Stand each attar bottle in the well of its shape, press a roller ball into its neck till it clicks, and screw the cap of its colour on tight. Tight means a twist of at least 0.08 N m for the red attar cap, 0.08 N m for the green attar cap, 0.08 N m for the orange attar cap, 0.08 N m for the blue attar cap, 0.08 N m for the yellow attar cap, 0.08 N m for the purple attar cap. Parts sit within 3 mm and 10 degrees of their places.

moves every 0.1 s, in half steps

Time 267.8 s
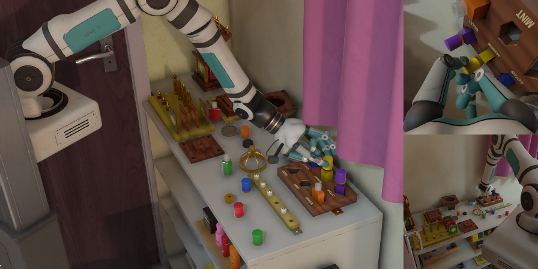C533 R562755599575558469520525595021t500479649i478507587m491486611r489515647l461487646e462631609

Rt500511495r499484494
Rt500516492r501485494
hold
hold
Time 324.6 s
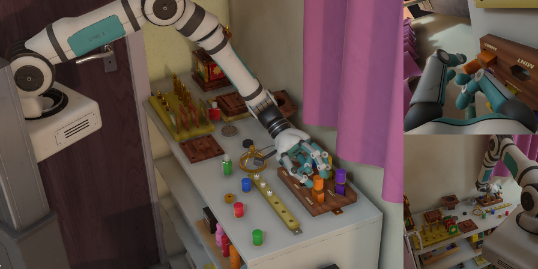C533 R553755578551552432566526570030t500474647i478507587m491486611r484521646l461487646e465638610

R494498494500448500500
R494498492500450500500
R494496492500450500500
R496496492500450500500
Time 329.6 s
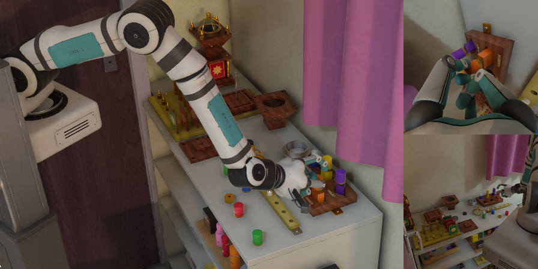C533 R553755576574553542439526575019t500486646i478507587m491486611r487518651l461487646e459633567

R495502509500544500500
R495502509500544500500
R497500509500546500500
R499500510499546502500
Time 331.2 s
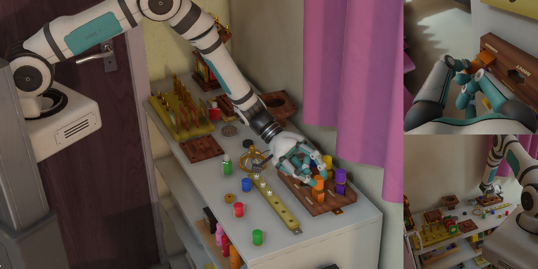C533 R553755578557553437559526576020t500486645i478507587m491486611r487518651l461487646e464635609

R507500504500546500500
R508500503500546500500
R506500502500546500500
R506500502500544500500
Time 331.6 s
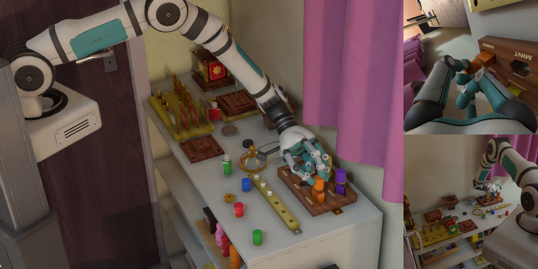C533 R553755579533553422581526552019t500486645i478507587m491486611r487518651l461487646e467645613

R506502502500536500500
R504500499500526500500
R503500499500514500500
hold
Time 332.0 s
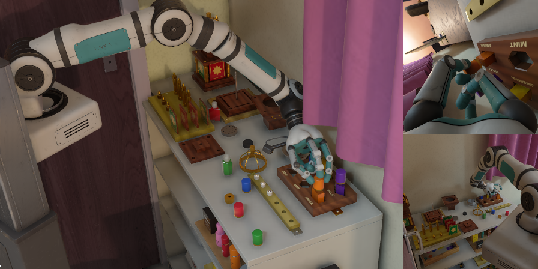C533 R554755579517554417590526535020t500486645i478507587m491486611r486518651l461487646e468654614

hold
Rt500489500r500499497
Rt500487497r495508499
Rt500487497
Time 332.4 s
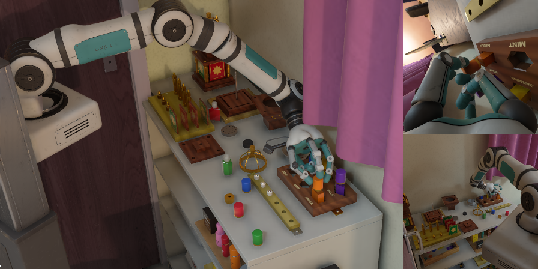C533 R554756579517554417590527535025t500478645i478507587m491486611r486518649l461487646e468655614

Rt500490499r496509499
Rt500498502r500500497
Rt500502503r502497497
Rt500503503
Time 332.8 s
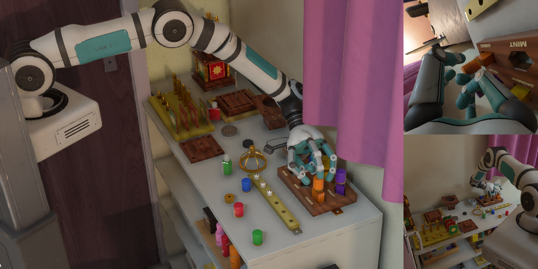C533 R554756579517553417590526535034t500471644i478507587m491486611r483524647l461487646e468655614

Rr501498500
hold
hold
hold
R496498499500490500500
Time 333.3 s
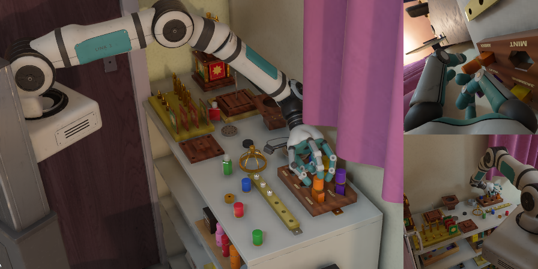C533 R554756579517553417590526536031t500473647i478507587m491486611r484522647l461487646e468655614

R494498498500478500500
R491496497501464498500
R491494495499454497500
R489494494500450500500
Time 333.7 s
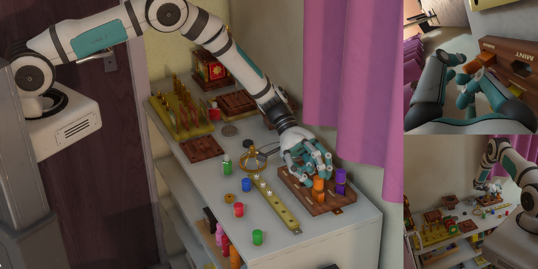C533 R554755579541553425576526560031t500473647i478507587m491486611r484522647l461487646e466644613

R489496494500448500500
R492496493501448498500
R492498493500448500500
R494498492500450500500
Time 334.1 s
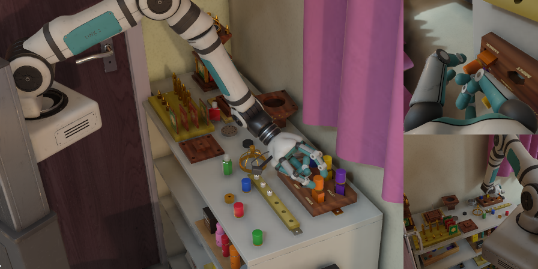C533 R553755578566553446548526584031t500473647i478507587m491486611r484522647l461487646e463633607

R496498492500450500500
R496496494500450500500
R496496494501450498500
R496498492501450498500
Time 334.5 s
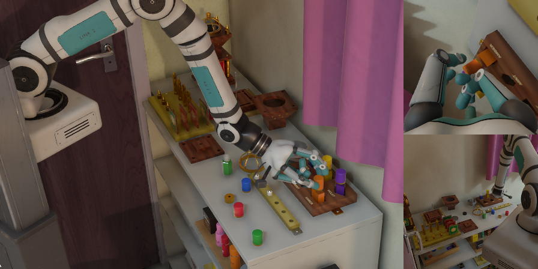C533 R552755577581553473515526595031t500473647i478507587m491486611r484522647l461487646e462628596

R499498491500448500500
R501496492500448500500
R501496492500450500500
R501496492501450498500
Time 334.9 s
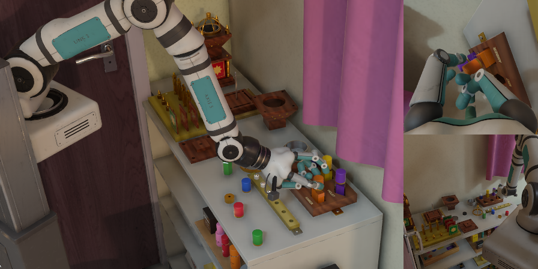C533 R553755576585553504479526594031t500473647i478507587m491486611r484522647l461487646e461628583

R501498492501448498500
R503498492501448498500
R504496493501450498500
R504496493500448500500
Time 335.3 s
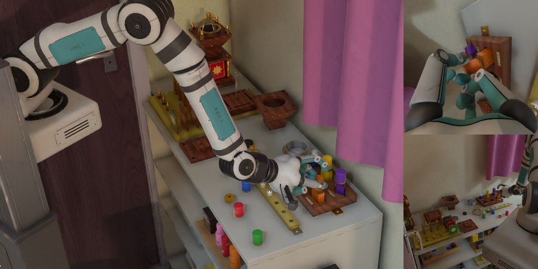C533 R553755576578553535446526580031t500473647i478507587m491486611r484522647l461487646e459631571

R504496493500448500500
R504496493501448498500
R504498495500446500500
R503498497500446500500
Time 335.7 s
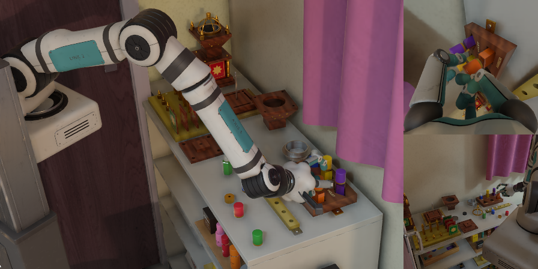C533 R554755575558553562420526553031t500473647i478507587m491486611r484522647l461487646e460639562

R506498496500448500500
R503498497500452500500
R501498498500464500500
R500498500500476500500
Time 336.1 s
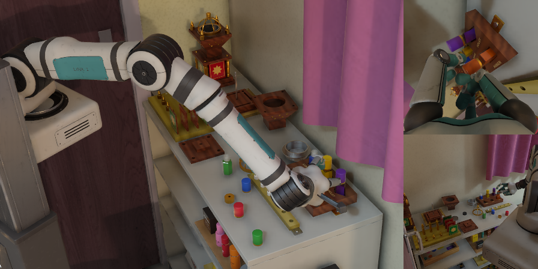C533 R554755575536553577407526526031t500473647i478507587m491486611r484522647l461487646e462652559

hold
hold
hold
hold
R498498499t500511500r506492500
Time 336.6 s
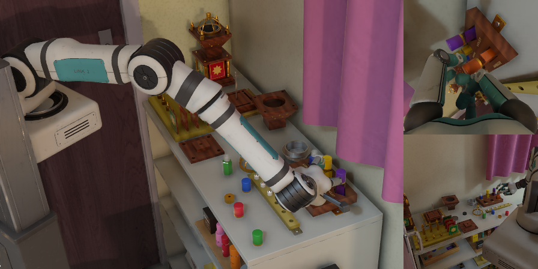C533 R554755575534553578406526524030t500474647i478507587m491486611r484522647l461487646e462655559

hold
Rr505493500
Rt500504499r504494499
Rt500506498r506490496
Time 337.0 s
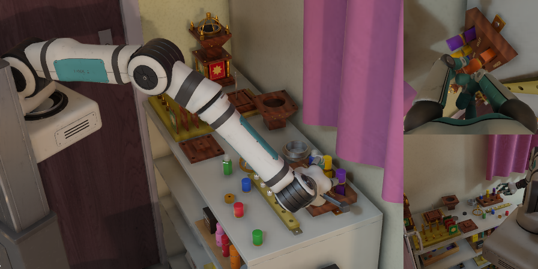C533 R554755575534553578406526524021t500481648i478507587m491486611r488517649l461487646e462655559

Rt500509496r508487494
Rt500511495r509485492
Rt500513493r510484491
Rt500515491r510483489
hold
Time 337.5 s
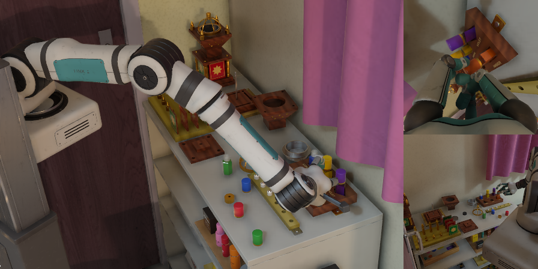C533 R554755575534553578406526524020t500483647i478507587m491486611r489517649l461487646e462655559

hold
R496498501500510500500
R495498503500520500500t500501500r502494497
R492498504501532498500r503491495
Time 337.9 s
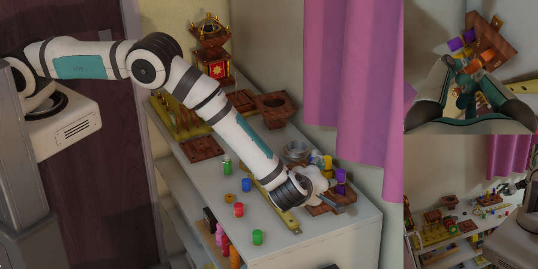C533 R554755575542553574409526533021t500482647i478507587m491486611r489517648l461487646e462651559

R492498506499540497500t500501500r504488493
R492498506498544499500t500505498r505485492
R494498504500544500500t500509495r505484492
R494498504500544500500t500514492
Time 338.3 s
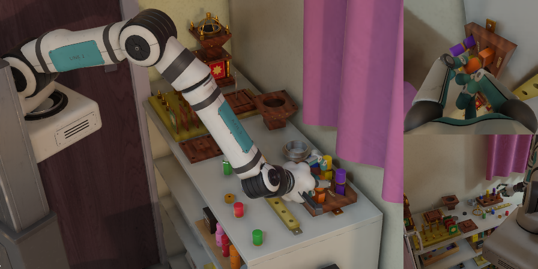C533 R554755575564552556425526561020t500479649i478507587m491486611r490513646l461487646e460640562

R494498506498544499500
R494498506498544499500
R494498506500546500500t500505498r502499500
R496498507500546500500t500508497r503498500
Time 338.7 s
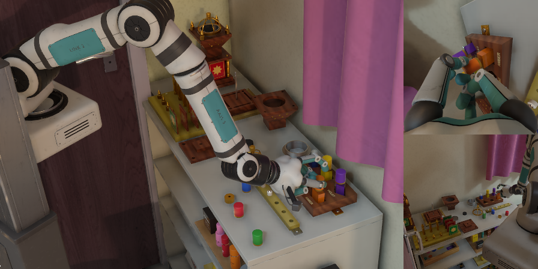C533 R553755576579553532449526582021t500480648i478507587m491486611r489516648l461487646e459632569

R496498507500546500500t500511496r504497499
R496498505500546500500t500514494r505493496
R497500508500546500500t500514493r506488494
R497500508500546500500t500513492r507484491
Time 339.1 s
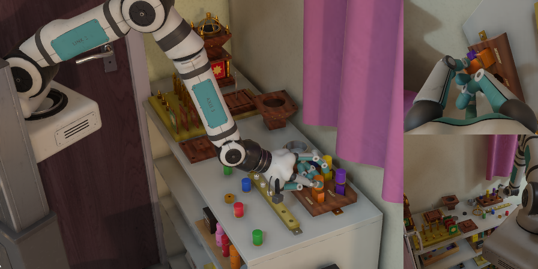C533 R553755577585553504479526594020t500485647i478507587m491486611r489519649l461487646e460628579

R499500508498546499500
R499500508498546499500
R499500508500546500500
R500498506500546500500
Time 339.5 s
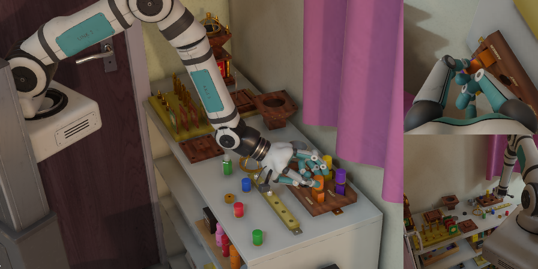C533 R552755577581553476511526596020t500485646i478507587m491486611r488519649l461487646e462628592

R502498507498546499500
R504498508498546499500
R503498505501546498500
R503498505501546498500
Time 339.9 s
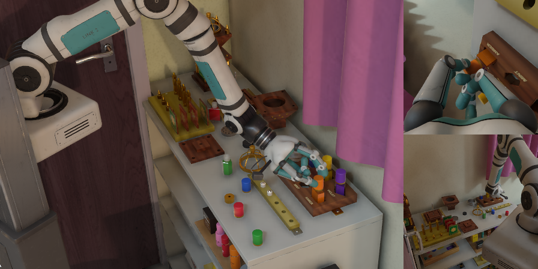C533 R552755578569553451542526587020t500485646i478507587m491486611r488519649l461487646e463631603

R504498506500546500500
R504498506500546500500t500497501r504490496
R505498504498546499500t500496502r506486493
R505498504498546499500t500496501r508482490
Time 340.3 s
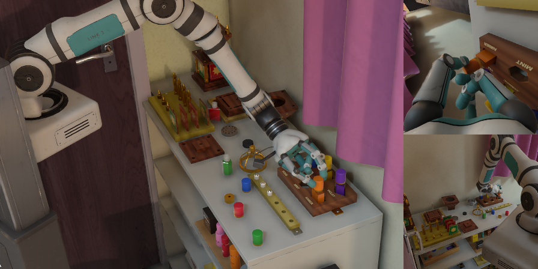C533 R553755579549553430568527568021t500479649i478507587m491486611r489514647l461487646e465638610

R503498503500546500500t500502499r508482489
R503498503500546500500t500510496r508484490
R504498501500544500500t500519492r508488492
R499498502500536500500
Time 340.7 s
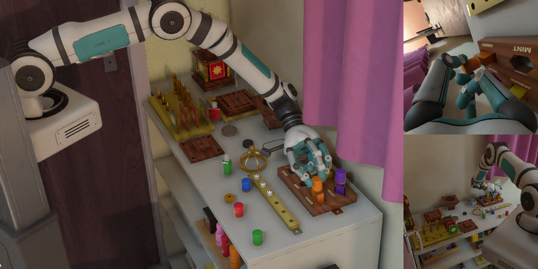C533 R554755579524553418587527542020t500477650i478507587m491486611r492512645l461487646e467649614

R499498502500524500500t500510495r499503502
R498500499500512500500t500514493r497503502
Rt500517490r498501502
Rt500517490r500496499
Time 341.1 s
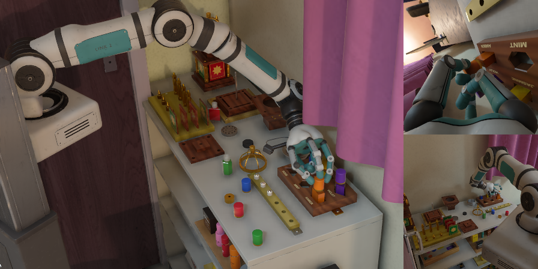C533 R554755579517553417590527535020t500488644i478507587m491486611r486521650l461487646e468655614

Rr505488496
R500498500t500501495r499496497
Rt500486498r492503498
Rr490504499
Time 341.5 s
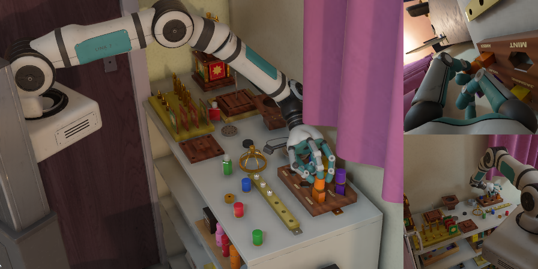C533 R554756579517553417590527535026t500483640i478507587m491486611r481523649l461487646e468655614

Rt500484499r491505498
Rt500492503r502499497
Rt500497505r507497497
Rt500501505r507496499
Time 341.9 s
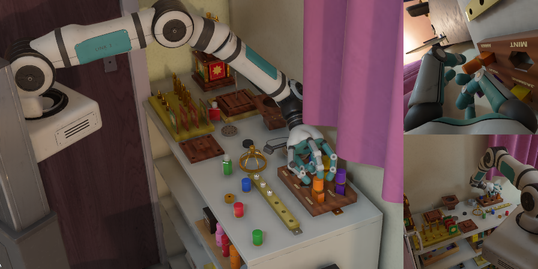C533 R554755579517553417590527535033t500473644i478507587m491486611r481523647l461487646e468655614

Rt500501503r505498500
Rt500501502
Rt500500501r501499500
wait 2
R496498499500490500500
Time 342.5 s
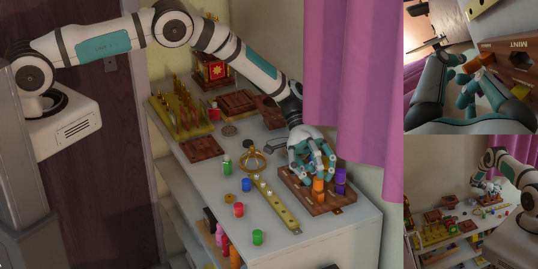C533 R554755579517553417590527535030t500474646i478507587m491486611r484521647l461487646e468655614

R495496496500478500500
R493496496501466498500
R491496495501454498500
R489496494500448500500
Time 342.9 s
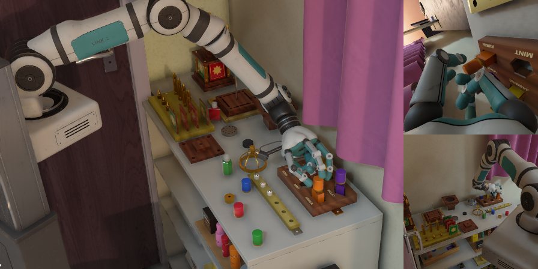C533 R554755579537553423579526556030t500474646i478507587m491486611r484521647l461487646e466644613

R489496494500448500500
R492496493501450498500
R494496494503450499500
R494496494502448501500
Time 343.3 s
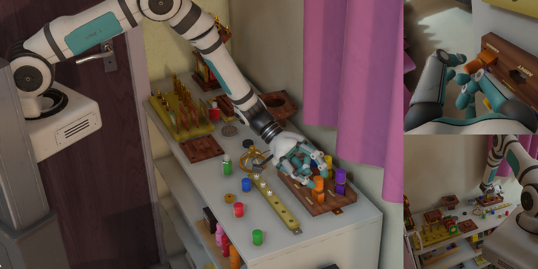C533 R553755578563553443552526581030t500474646i478507587m491486611r484521647l461487646e463633607

R494498492500448500500
R496498492500450500500
R496498492500450500500
R498496493500450500500
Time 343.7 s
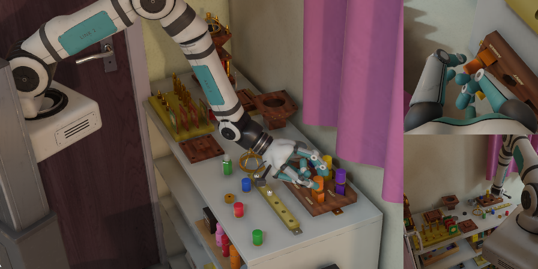C533 R553755577579553470519526595030t500474646i478507587m491486611r484521647l461487646e462628596

R498498493501450498500
R498498493501450498500
R498498493501448498500
R501496492501448498500
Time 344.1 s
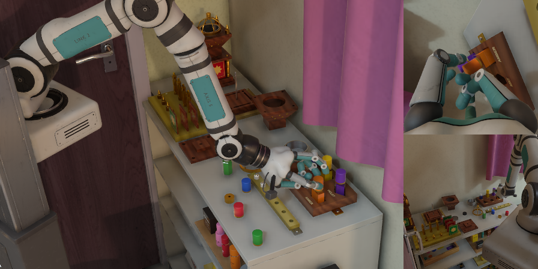C533 R552755577585553501483526595030t500474646i478507587m491486611r484521647l461487646e461628583

R503496492500450500500
R503496492500450500500
R503496492501448498500
R504496493501448498500
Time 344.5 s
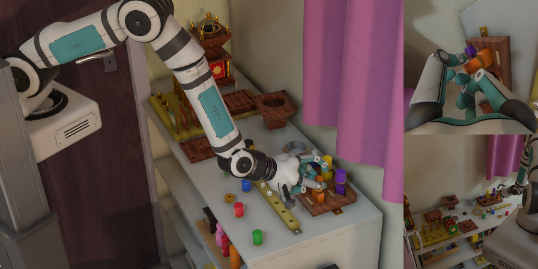C533 R553755576579553531450526583030t500474646i478507587m491486611r484521647l461487646e459631570

R504496493501448498500
R506496494501448498500
R504498495500446500500
R503498497500446500500
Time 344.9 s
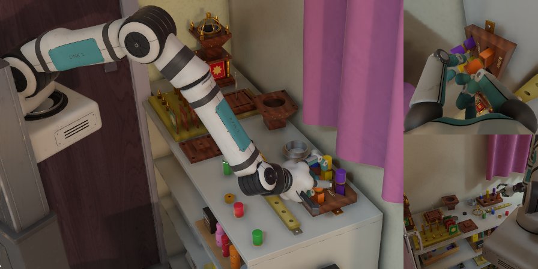C533 R554755575561553559422526558030t500474646i478507587m491486611r484521647l461487646e460639562

R504498495500448500500
R503498497500452500500
R503498499500464500500
R500498500500478500500
